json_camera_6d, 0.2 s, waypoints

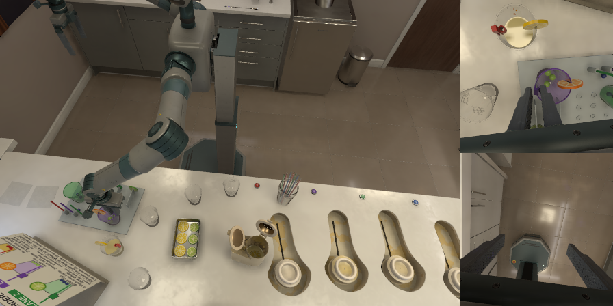R -749 -538 1310, -1 55 83, 9 -83 55, 128. L -490 250 1128, -10 54 84, -99 -15 -2, 17. Base. Camera 1202, 1 -55 -83
{"right": {"position": [-0.749, -0.538, 1.310], "rotation": [-0.996, -0.083, 0.042, 0.092, -0.831, 0.549], "gripper": 0.128}, "left": {"position": [-0.490, 0.250, 1.128], "rotation": [-0.112, 0.828, -0.549, -0.989, -0.149, -0.023], "gripper": 0.017}, "base": [0.000, 0.000, 0.000]}

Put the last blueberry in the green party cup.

{"right": {"position": [-0.748, -0.538, 1.310], "rotation": [-0.996, -0.084, 0.041, 0.092, -0.830, 0.550], "gripper": 0.128}, "left": {"position": [-0.490, 0.244, 1.119], "rotation": [-0.114, 0.828, -0.549, -0.989, -0.144, -0.013], "gripper": 0.017}, "base": [0.000, 0.000, 0.001]}
